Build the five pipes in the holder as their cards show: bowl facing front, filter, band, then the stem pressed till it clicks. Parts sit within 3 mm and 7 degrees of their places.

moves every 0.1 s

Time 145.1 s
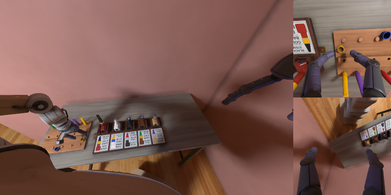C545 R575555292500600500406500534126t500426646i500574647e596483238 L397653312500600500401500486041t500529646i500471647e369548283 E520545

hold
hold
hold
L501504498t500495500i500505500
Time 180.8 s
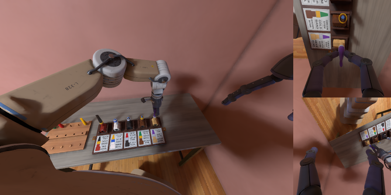C545 R574555291500600500406500534126t500426646i500574647e595483238 L514633346500600500478500597011t500512646i500485646e471543319 E520545

L498500498t500503500i500497500
L499505498t500505500i500495500
L499512498t500516500i500486500
L499517498t500514500i500490500
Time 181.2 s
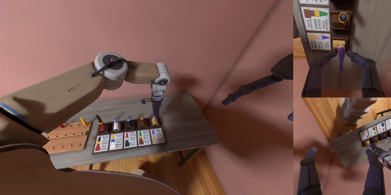C545 R574555291500600500406500534126t500426646i500574647e595483238 L514636345500600500477500597025t500520646i500478646e472545319 E520545

L499521498t500509500i500494500
L499521498500501500500t500502500
L499518498
L498515498
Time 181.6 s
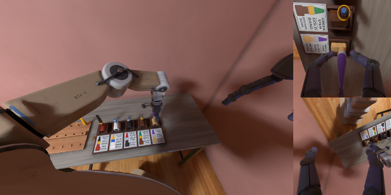C545 R574555291500600500406500534126t500426646i500574647e595483238 L514646345499600499478501598039t500528646i500473646e474551316 E520545

L498512498501500499500
L498509498
L497512498
hold
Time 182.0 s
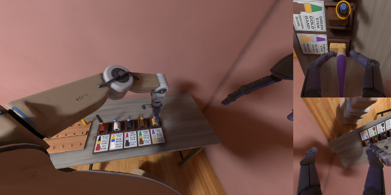C545 R574555292500600500406500534126t500426646i500574647e595483239 L514648346500600500478500598039t500528646i500473646e475554317 E520545

L497511497
hold
L497511496
L497510496
L497503496
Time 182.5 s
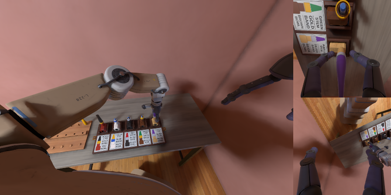C545 R575555292500600500406500534126t500426646i500574647e595483239 L515648347500600501478500598039t500528646i500473646e475554317 E520545

L496492496
L496473497
L494454498
L487447498500501500500e481461512
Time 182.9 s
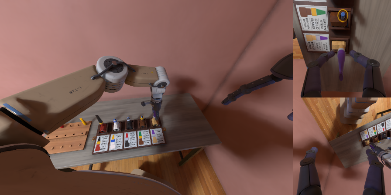C545 R574555291500600500406500534126t500426646i500574647e595483237 L513638345500600500478500598039t500528646i500473646e470546319 E520545

Re499500503 L478451499e476462510
L464466501
L450485503
L444493505499501500500
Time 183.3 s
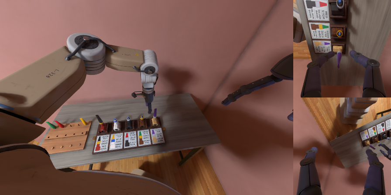C545 R574555291500600500406499534126t500426646i500574647e595483238 L502624346500600501479499598039t500528646i500473646e453533325 E520545

L442497504
L444498502
L444498501
L445498500500501501500
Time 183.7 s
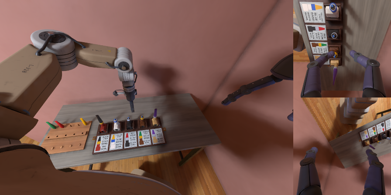C545 R574555291500600500406500534126t500426646i500574647e595483237 L478623348501600500480500598039t500528646i500473646e430532327 E520545

L445498500
L446498500
L445498499e460498487
L445498498500501500500
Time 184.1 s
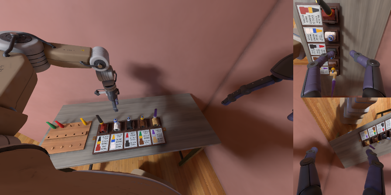C545 R574555291500600500406500534126t500426646i500574647e596483238 L451623348500600500481500598039t500528646i500473646e409531322 E520545

L446497497
L447497496500501501500
L446499496
L448504495
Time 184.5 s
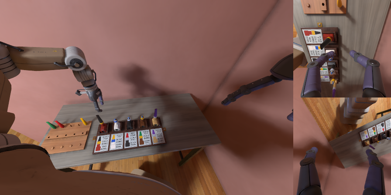C545 R574555292500600500406500534126t500426646i500574647e596483238 L427622347501600500483500598039t500528646i500473646e391533312 E520545

L447509494
L447511494500501501500
L449511493
L449512492
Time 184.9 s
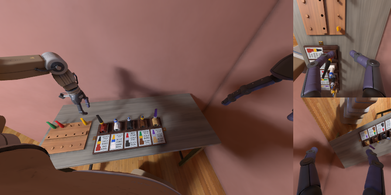C545 R575555292500600500406500534126t500426646i500574647e596483238 L406627345501600500483500599039t500528646i500473646e380539301 E520545

L448512492
L449509491500501501500
L448507490
L448506489
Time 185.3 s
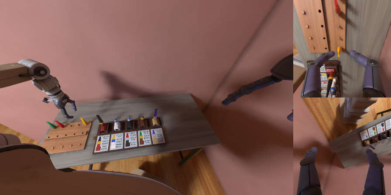C545 R575555292500600500406500534126t500426646i500574647e596483238 L381633342500600499484501599039t500528646i500473646e374543293 E520545

L447506488501501501500
L448506488
L449506487
L449506487500501501500
